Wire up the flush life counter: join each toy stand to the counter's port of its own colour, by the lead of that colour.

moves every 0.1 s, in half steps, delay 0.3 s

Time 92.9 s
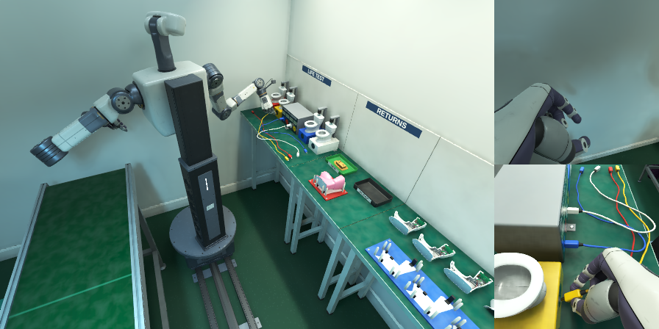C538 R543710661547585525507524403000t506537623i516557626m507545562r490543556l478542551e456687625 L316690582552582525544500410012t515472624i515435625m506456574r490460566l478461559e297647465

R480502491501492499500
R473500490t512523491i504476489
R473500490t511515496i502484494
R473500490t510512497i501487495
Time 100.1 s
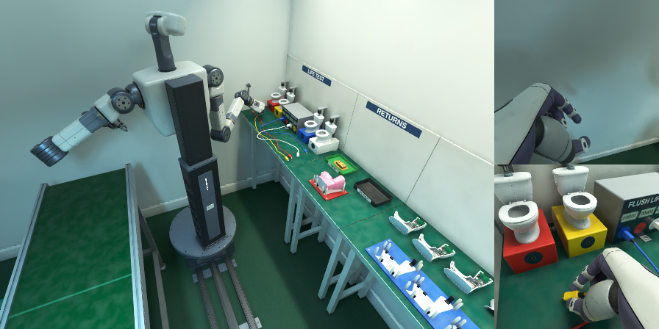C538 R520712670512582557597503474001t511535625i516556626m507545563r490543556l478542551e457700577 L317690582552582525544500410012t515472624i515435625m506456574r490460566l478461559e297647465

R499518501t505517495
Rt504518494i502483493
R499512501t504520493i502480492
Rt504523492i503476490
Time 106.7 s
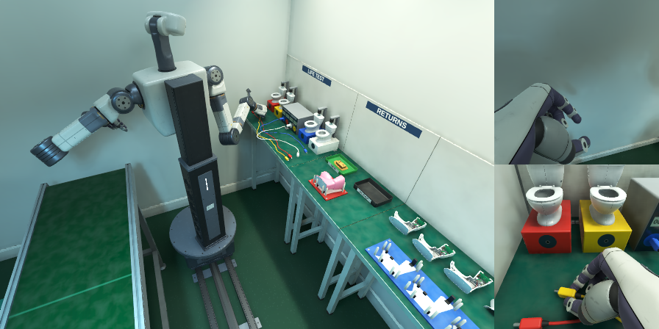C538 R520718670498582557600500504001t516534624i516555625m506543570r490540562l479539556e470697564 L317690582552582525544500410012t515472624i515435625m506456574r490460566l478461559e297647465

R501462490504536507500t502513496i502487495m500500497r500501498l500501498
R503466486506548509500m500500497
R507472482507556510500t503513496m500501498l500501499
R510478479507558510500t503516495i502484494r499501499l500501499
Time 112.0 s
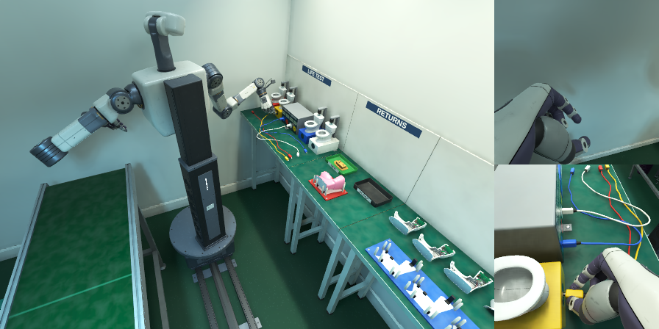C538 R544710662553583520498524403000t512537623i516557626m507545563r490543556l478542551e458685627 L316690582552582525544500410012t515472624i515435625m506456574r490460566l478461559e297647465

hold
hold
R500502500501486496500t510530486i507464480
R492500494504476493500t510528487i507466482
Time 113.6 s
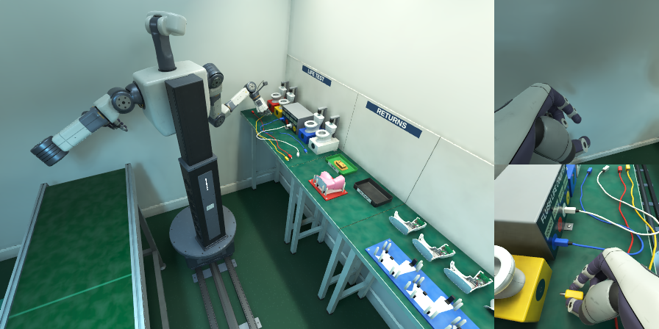C538 R535710658551579534522526406001t513534624i516556626m507545563r490543555l478542550e446693614 L317690582552582525544500410012t515472624i515435625m506456574r490460566l478461559e297647465

R500502503
hold
hold
R494498497499492499500
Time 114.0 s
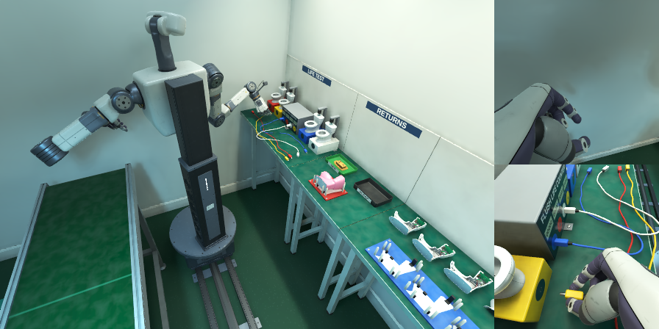C538 R535710658551579534522526406001t513534624i516557626m507545563r490543555l478542550e446693614 L317690582552582525544500410012t515472624i515435625m506456574r490460566l478461559e297647465

R487494496497482497500
R479490498497472494500
R475490503496464493500
R473492507493460493500
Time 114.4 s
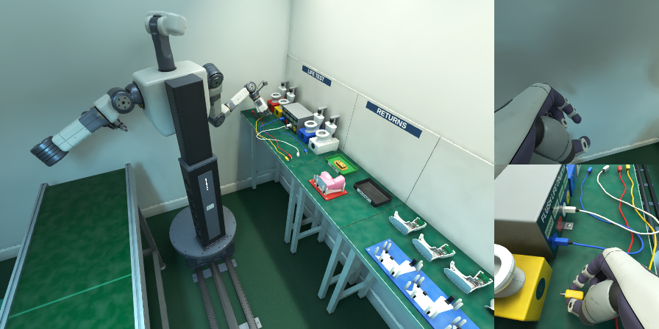C538 R535710658551579534524526406001t513534624i516557626m507545563r490543555l478542550e446693613 L317690582552582525544500410012t515472624i515435625m506456574r490460566l478461559e297647465

R473494513493458493500e496516445
R477494517493458493500
R479498518494458494500t502513496i502487496
R480498522496458493500
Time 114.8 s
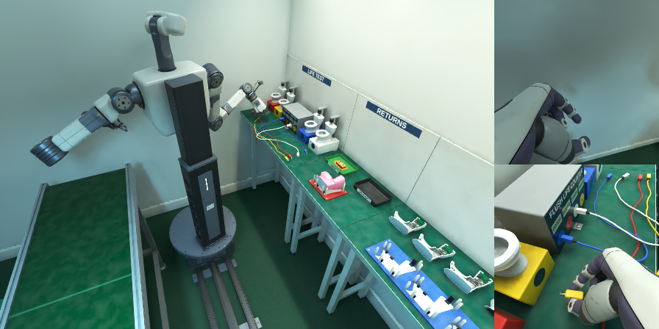C538 R530709658545578543545521413001t513534624i516557626m507545563r490543555l478542550e442696605 L317690582552582525544500410012t515472624i515435625m506456574r490460566l478461559e297647465

R480502522496460493500e526512446
R483504523494460491500e546512441
R487506521493460493500t502515495i502486494e547510442
R490508521493458493500t501513496i501487495
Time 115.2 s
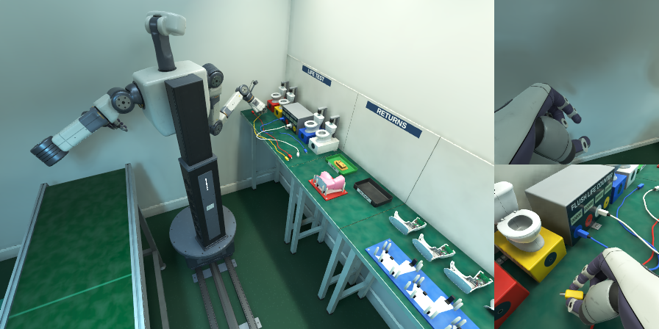C538 R525708662536578551568516428001t513534624i517557626m507545563r490543555l478542550e443698596 L317690582552582525544500410012t515472624i515435625m506456574r490460566l478461559e297647465

R491510520494458494500
R493512516494458494500t502513496
R494514514496460493500
R497516511496460493500
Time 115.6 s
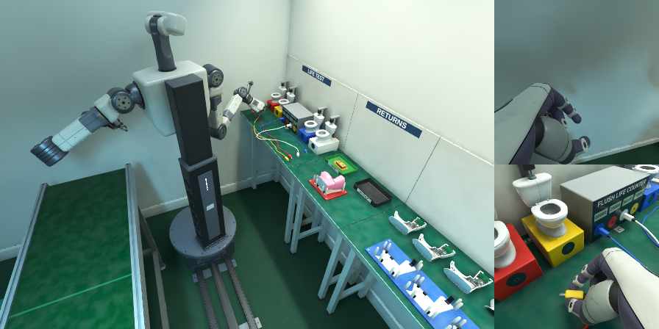C538 R522709667525579555585509448001t512534624i517557626m507545563r490543555l478542550e451700585 L317690582552582525544500410012t515472624i515435625m506456574r490460566l478461559e297646465

R497518508494460494500
R500516506494466494500t503515495i502486495e543494458
R499518504496476496500t503513496i502487496
R500518503499488499500i502487495
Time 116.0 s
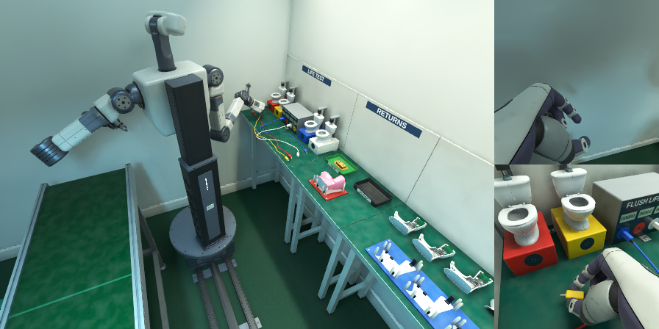C538 R520712670513580558596503473001t512534624i516557626m507545563r490543555l478542550e456700577 L317690582552582525544500410012t515472624i515435625m506456574r490460566l478461559e297647465

R499518501500494500500
R500512500
hold
hold
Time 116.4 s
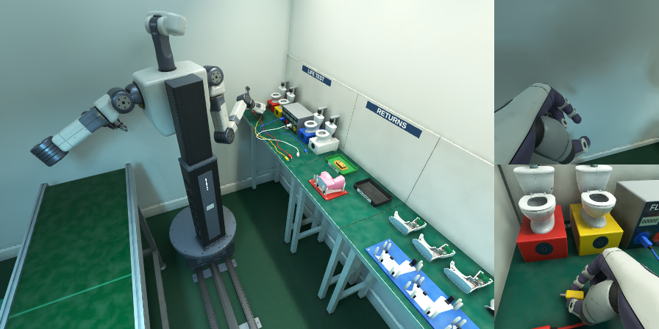C538 R520715671506582557600500491001t512534624i516557626m507545563r490543555l478542550e462699571 L317690582552582525544500410012t515472624i515435625m506456574r490460566l478461559e297647465

hold
R500500500
Rt502510497i502490497
Rt501503499i501497499
Rt500499500i500501500
Rt500497500i499503500
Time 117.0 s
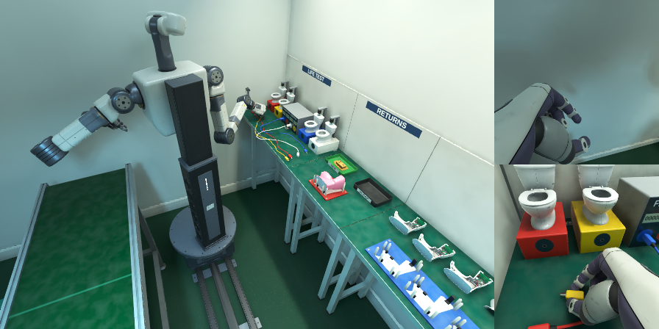C538 R520717671505582557600500492001t512534624i516557626m507545563r490543555l478542550e462699570 L317690582552582525544500410012t515472624i515435625m506456574r490460566l478461559e297647465

Rt500495500i499505500
Rt502492500i499509499m500499505r500498504l500498504
Rt502496500i499506499m500499504r500499503l501497504
Rt502499500m500499508r500498506l500499504
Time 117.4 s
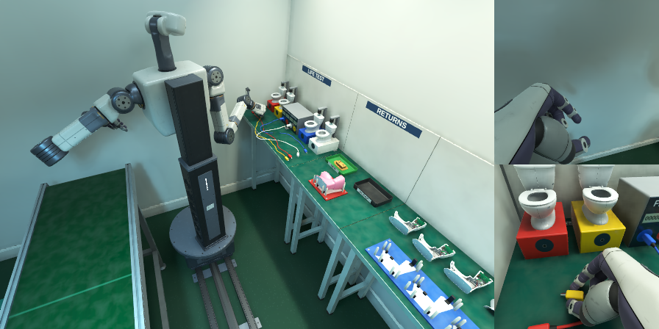C538 R520717671505582557600500491004t512532624i516559626m507545563r490543555l478542550e462699570 L317690582552582525544500410012t515472624i515435625m506456574r490460566l478461559e297647465

Rr500499503l500500502
Rt501501500m500501504l500500502
R500498497m500500502r500500502
R499488490m499500502l500500502
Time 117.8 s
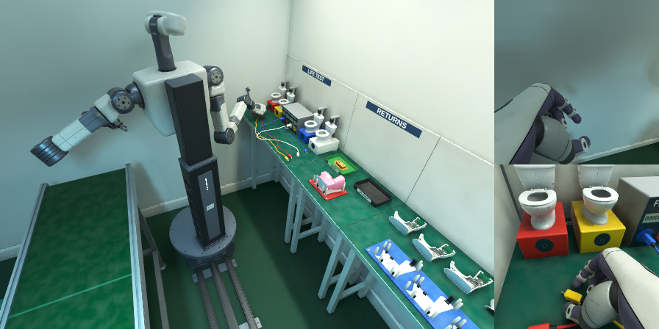C538 R520717671505582557600500492013t514527624i515566625m507543568r490542559l478540554e462699570 L317690582552582525544500410012t515472624i515435625m506456574r490460566l478461559e297647465

R499476479r500500502
R497466472m500500502r500500502l501500502e520494472
R496464470r500500502e534490463
R496472476i500499500r500500502e531490469
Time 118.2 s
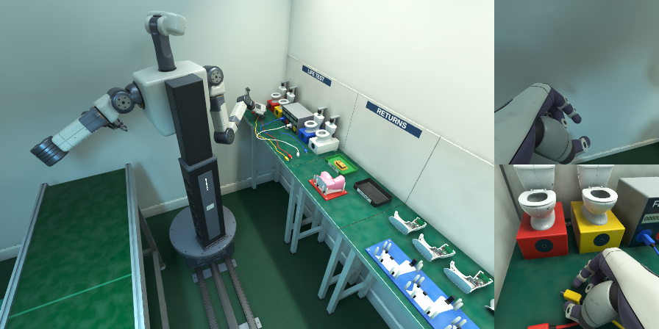C538 R520716670505582557600500492012t514528624i515566625m507543572r490541563l478540556e462699570 L317690582552582525544500410012t515472624i515435625m506456574r490460566l478461559e297647465

R497480483l500500501
R500490492
Rl500499501
R500500500
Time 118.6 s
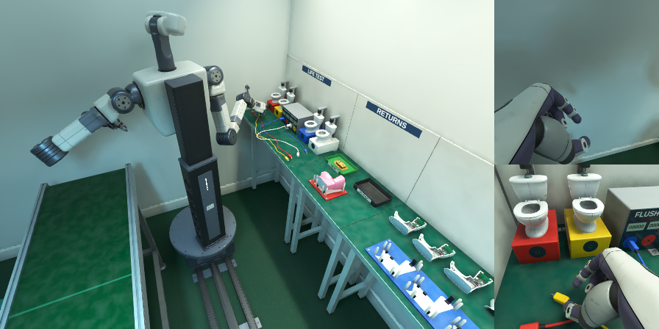C538 R519710665505582557600500491012t514528624i515566625m507543574r490541565l479540558e467698564 L317690582552582525544500410012t515472624i515435625m506456574r490460566l478461559e297647465

hold
hold
R500506514500508500500
R500512525500514500500
R500526528500516500500
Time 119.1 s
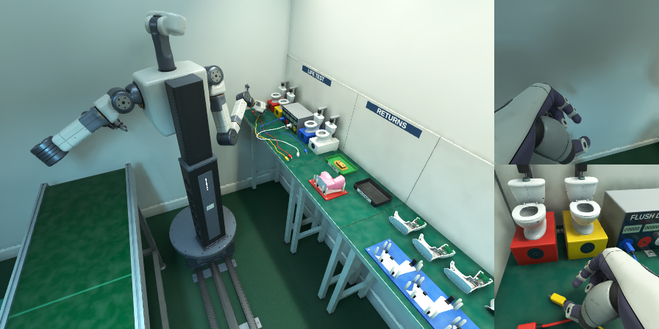C538 R519709664505582557600500491012t514528624i515566625m507543574r490541566l478539560e467697563 L317690582552582525544500410012t515472624i515435625m506456574r490460566l478461559e297647465

R500538520500514500500
R499538510500510500500
R499530504
R500518500
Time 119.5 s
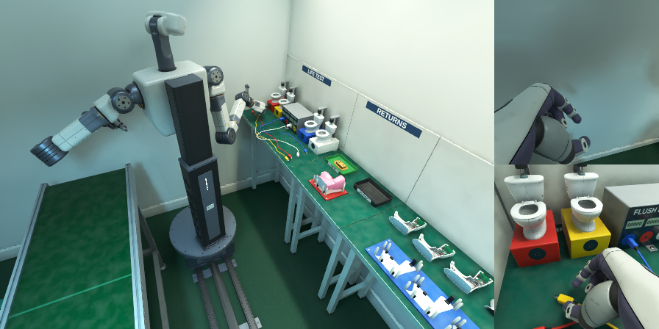C538 R519712668510582557599500483012t514528624i515566625m507543574r490541566l478539560e464699569 L317690582552582525544500410012t515472624i515435625m506456574r490460566l478461559e297647465

R500512500
hold
hold
Rt500503500i500495500
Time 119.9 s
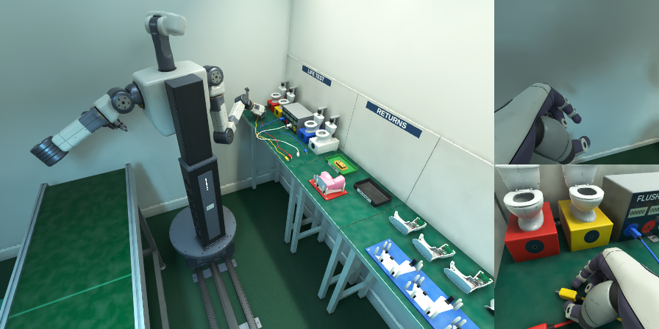C538 R519717669511582556598500480012t514528624i515566625m507543574r490541566l478539560e461699570 L317690582552582525544500410012t515472624i515435625m506456574r490460566l478461559e297647465

hold
Rt500504500i501495500
Ri501495500
Rt500503500i501495500
Rt499504500i500495500
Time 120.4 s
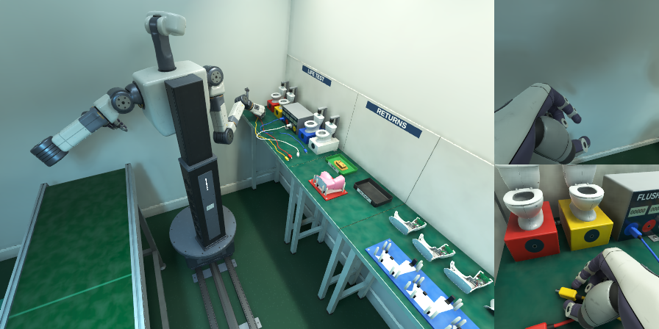C538 R519717669511582557598500480008t515529624i515562625m507543574r490541566l478539560e461699570 L317690582552582525544500410012t515472624i515435625m506456574r490460566l478461559e297647465

Ri500495500
Rt500505499i501494498
Rt501515495i503485494m500500497r500500498l501501498
Rt502525490i505477488r500500497
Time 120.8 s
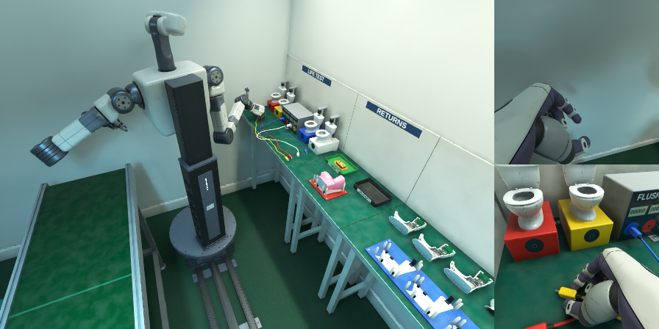C538 R519717669511582557598500480004t516531624i516558626m507543574r490541566l478539560e461699570 L317690582552582525544500410012t515472624i515435625m506456574r490460566l478461559e297647465

Rt502523491i504479490m500500497l501501497
Rt500514495i502487495m500500497r500500497
R500498500t500510496i502490496m500500497r500500497l500500498e509500497
R501486499i502490496m500500497l500500498
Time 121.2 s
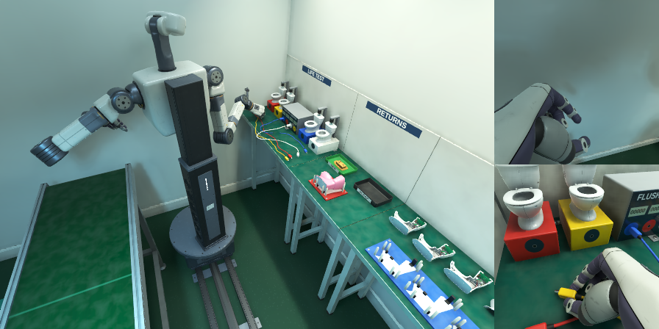C538 R519717669511582556598500480001t516533624i516555625m507543572r490541564l479540558e461699570 L317690582552582525544500410012t515472624i515435625m506456574r490460566l478461559e297647465

R501470499500502500500m500500497r500500497l500500498
R503458494503514503500t501511497m500500497l500501498
R503456492506526506500
R506462486506540509500m500500497r500501498l500501498
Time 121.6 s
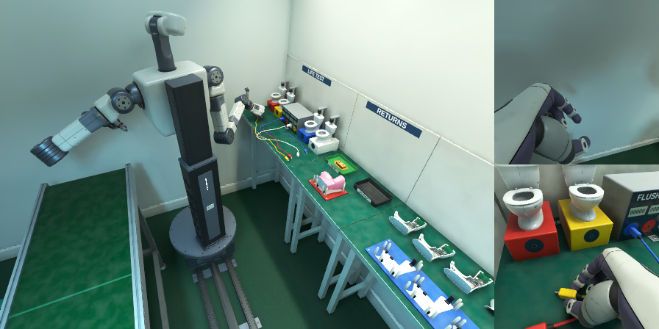C538 R519717669511582556598500480002t515533624i516556625m507543569r490541561l479540555e462699570 L317690582552582525544500410012t515472624i515435625m506456574r490460566l478461559e297647465

R510466482507550510500e466504559
R516474476508556511500t502512497i502489496m500501498r500501498l500501498e467500561
R520482472511556511500t502515495i502486494e471498559
R524492470510558513500t502513496i501488495m500501499r500501499e474496559
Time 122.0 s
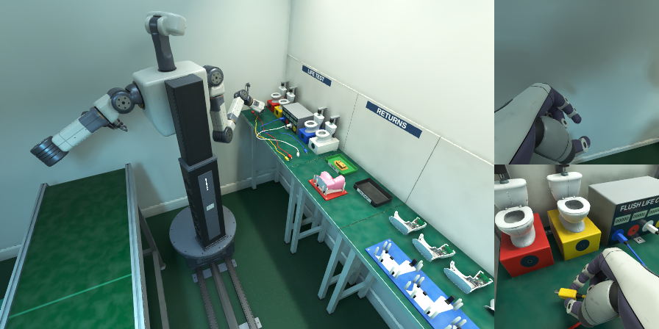C538 R520709667517581556594504466002t515533624i517556625m507544565r490541558l478541553e459700576 L317690582552582525544500410012t515472624i515435625m506456574r490460566l478461559e297647465

R527500470508558511500t502511497i501490496
R530506473508556511500t502512497i502489496r499501499
R531514478508554511500t502511497i502490496
R530516485508546509500
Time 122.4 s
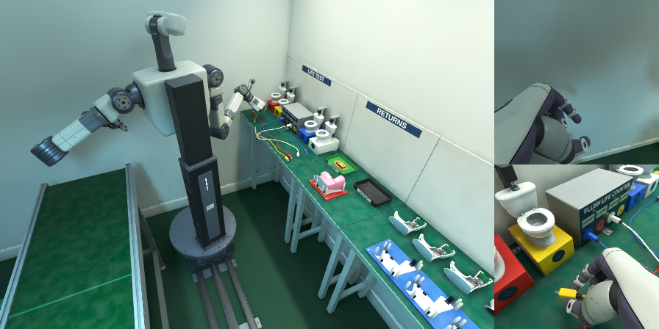C538 R524705662531579553574514435002t515533624i516556625m507545563r490542556l478542551e453700588 L317690582552582525544500410012t515472624i515435625m506456574r490460566l478461559e297647465

R526518492507538507500
R523520497504522504500
R521520502
R513514502499502501500
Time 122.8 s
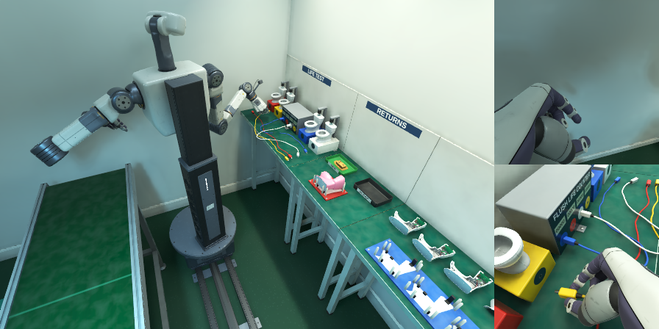C538 R531707657543579544545523414002t515533624i517556625m507545563r490543556l478542551e451698599 L317690582552582525544500410012t515472624i515435625m506456574r490460566l478461559e297646465

hold
R500500500500500500500
hold
hold
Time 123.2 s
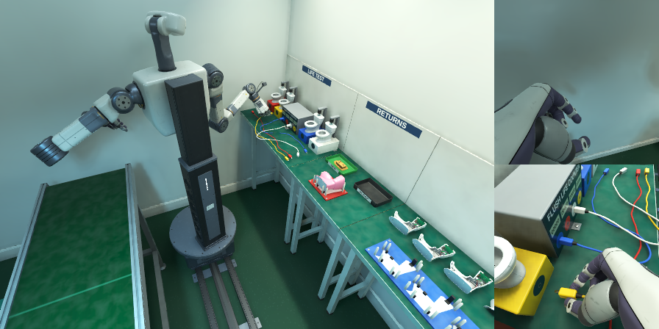C538 R535711657545579541536526410002t515533624i517556625m507545563r489543556l478542551e452697603 L317690582552582525544500410012t515472624i515435625m506456574r490460566l478461559e297646465

R507498507501508499500e510498510
R514498514501516499500
R518498516501520499500
R518500513501520499500
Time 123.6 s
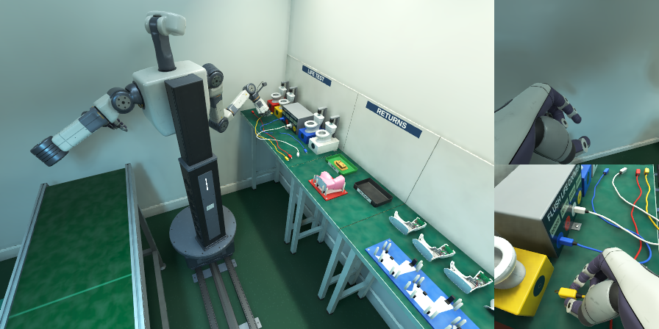C538 R535711657546579541536526410002t515533624i517556625m507545563r489543556l478542551e452697603 L317690582552582525544500410012t515472624i515435625m506456574r490460566l478461559e297646465

R516500507
R514498506
R508500503
R508500503
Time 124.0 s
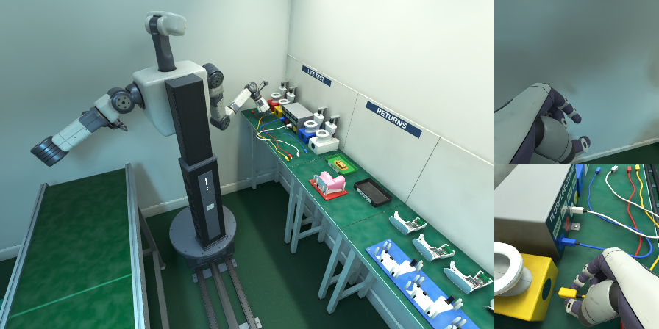C538 R538711659551578536525526407002t515533624i517556625m507545563r489543556l478542551e454695608 L317690582552582525544500410012t515472624i515435625m506456574r490460566l478461559e297647465

R506500503
R507500501
R506500503500502500500
R507500504500506500500
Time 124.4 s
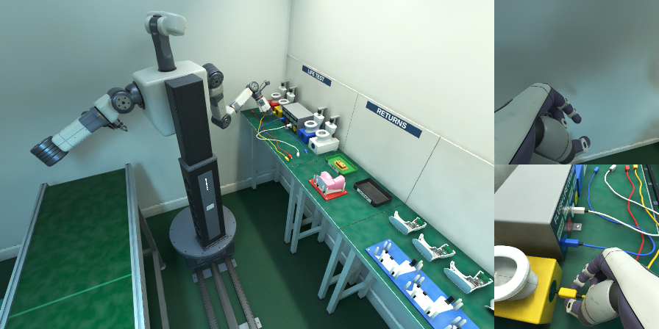C538 R540710660552578535524526406002t515533624i517556625m507545563r489543556l478542551e456694610 L317690582552582525544500410012t515472624i515435625m506456574r490460566l478461559e297647465

R507500504499508501500
R508500506499510501500t503513496i502487496
Rt504516495i502485494
Rt505518493i503482492
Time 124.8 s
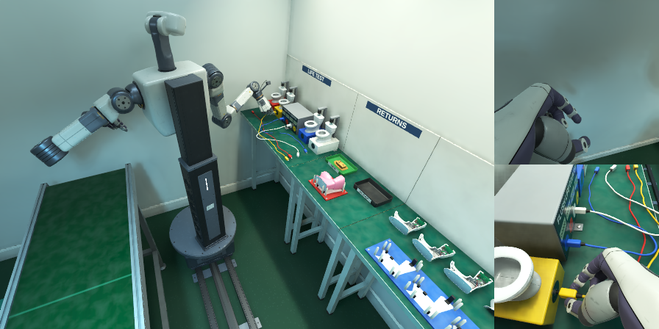C538 R541710660552578534522526406002t515533624i517556625m507545563r489543556l478542551e457694611 L317690582552582525544500410012t515472624i515435625m506456574r490460566l478461559e297647465

R506502500t505520492i504479490
Rt505522491i504477489
Rt505523491i504476489
R507500501500502500500t507530486i506470483
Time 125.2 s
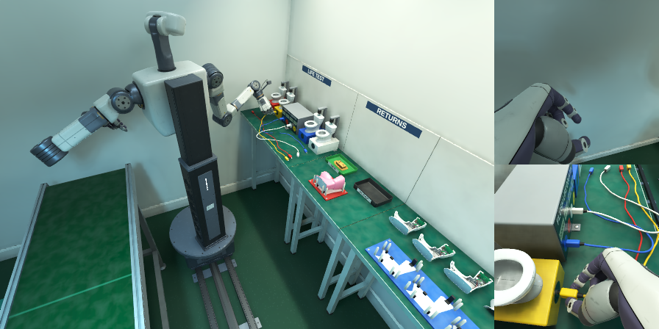C538 R541710661553579531518526405001t514534624i516556625m507545563r489543556l478542551e457693614 L316690582552582525544500410012t515472624i515435625m506456574r490460566l478461559e297647465

R508500503500506503500t507531485i506468482
R510500504500510503500t507532485i506467482
R510502507500512503500i507467482
R513502507499512501500e500484531
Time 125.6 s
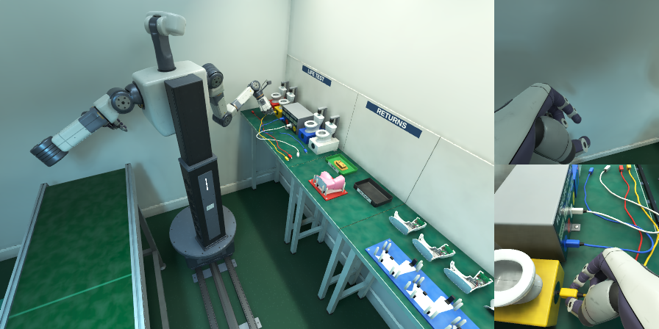C538 R542710660553579531518526405001t514535623i517556625m507545563r489543556l478542551e457693614 L316690582552582525544500410012t515472624i515435625m506456574r490460566l478461559e297647465

R514502509499510501500e496482535
R517504509499510501500e500482534
R518504510500510503500
R521502510500512503500t511530485i508465480
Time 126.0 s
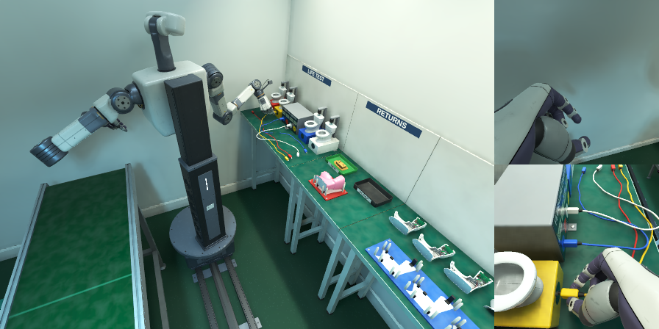C538 R542710661553580527510526404000t513536623i516557625m507545563r489543556l478542551e458691618 L316690582552582525544500410012t515472624i515435625m506456574r490460566l478461559e297647465

R523502511499512501500e513480530
R523502511500508500500t508530486e508482528
hold
hold
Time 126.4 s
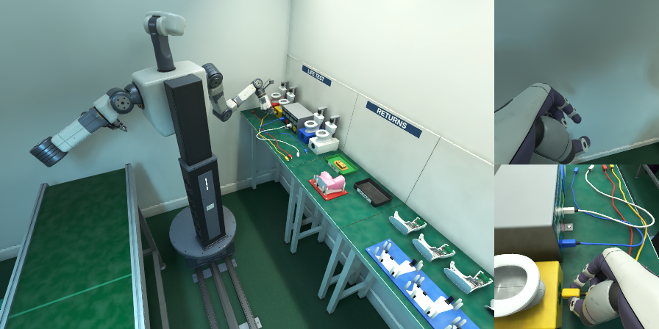C538 R543710661553582522503525403000t511537622i516558626m507545563r489543556l478542551e458688623 L316690582552582525544500410012t515472624i515435625m506456574r490460566l478461559e297647465

hold
R513502507
hold
R508502506
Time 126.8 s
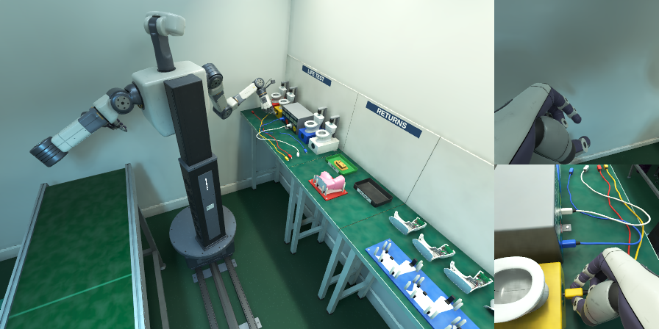C538 R544710662554582520498524403000t507540621i516559626m507545563r489543556l478542551e458686626 L316690582552582525544500410012t515472624i515435625m506456574r490460566l478461559e297647465

R503500503501490496500
R497500500503480494500
R494500497503476494500
R493498496501480496500
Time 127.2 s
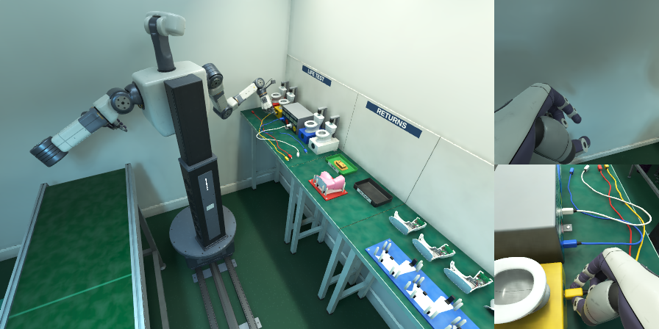C538 R544710662554582520498525403000t506540621i516558626m507545563r489543556l478542551e458686626 L316690582552582525544500410012t515472624i515435625m506456574r490460566l478461559e297647465

R494498497501488496500
Rt509530485i507465481
R494498500500498500500
hold
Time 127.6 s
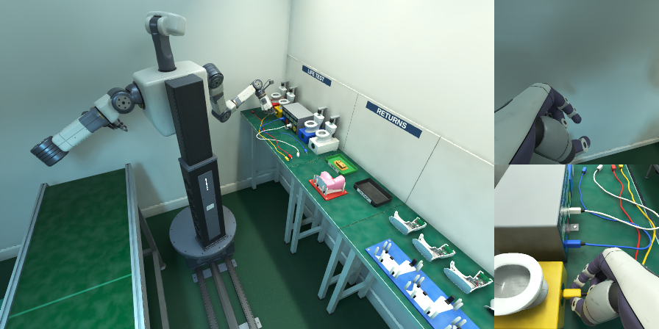C538 R544710661553580527511526404000t509538622i516558626m507545563r489543556l478542551e455689621 L317690582552582525544500410012t515472624i515435625m506456574r490460566l478461559e297647465

hold
R500498500500500500500
hold
hold
hold
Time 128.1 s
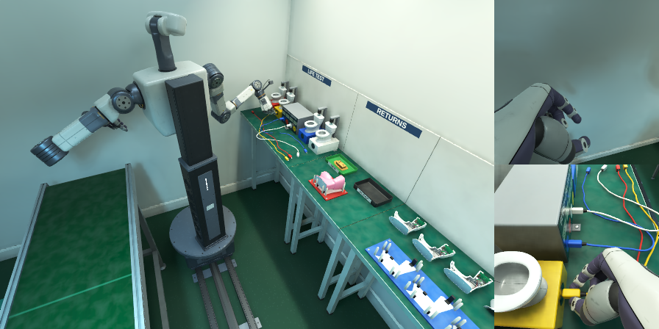C538 R544711661553580529513526404000t510537622i517557626m507545563r489543556l478542551e454690620 L317690582552582525544500410012t515472624i515435625m506456574r490460566l478461559e297647465

R500500500
hold
hold
hold
Rt506522490i504475488
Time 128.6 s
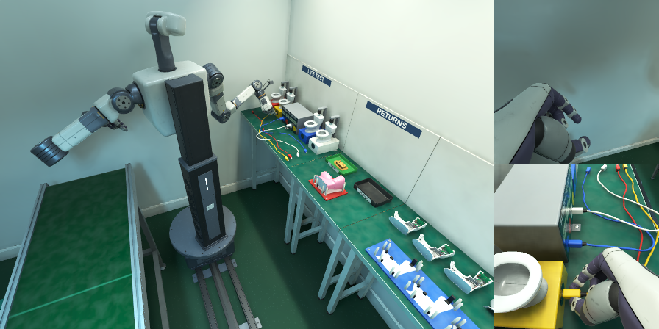C538 R544711661553579529513526404000t509538622i517557626m507545563r489543556l478542551e455690620 L317690582552582525544500410012t515472624i515435625m506456574r490460566l478461559e297647465

R496498501t502507498i501492498
Rt500499500i500501500
R494498500t500497500i500503500
Rt500495500i499505499m500500501r500500501
Rt504491501i499507499m500500502r500499502l500500503
Rt505494502i499506499m500499507r500498506l501498505
